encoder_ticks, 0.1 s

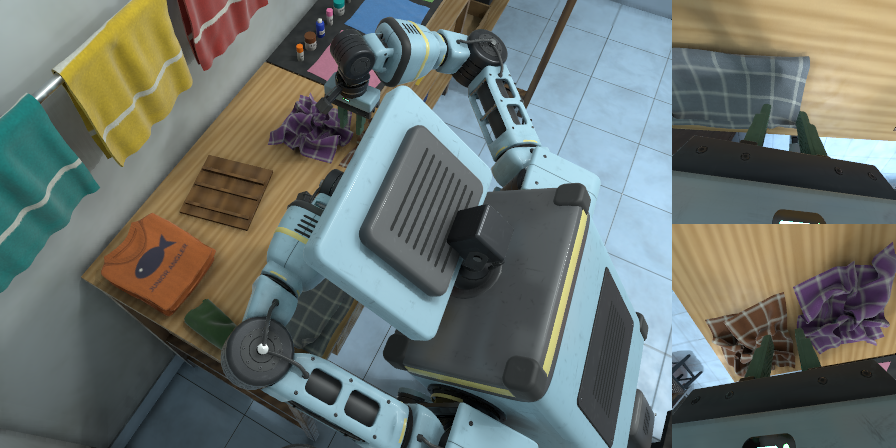R joints 140 57 -80 103 102 -109 -36, 507 -319 909, -1 0 -100, 99 -10 -1, 31. L joints 147 6 -92 103 109 -86 82, 408 -52 860, 0 0 -100, -24 -97 0, 37. Torso joints 230. Base. Camera 217 372 1811, 21 -43 -88, -91 -41 -2
3639,2702,1141,3223,3209,813,1643,31,3724,2116,1006,3216,3289,1067,2983,37,230,0,0,2048

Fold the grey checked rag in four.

3639,2703,1142,3213,3202,811,1631,31,3729,2108,1001,3204,3293,1072,3055,37,230,0,0,2048
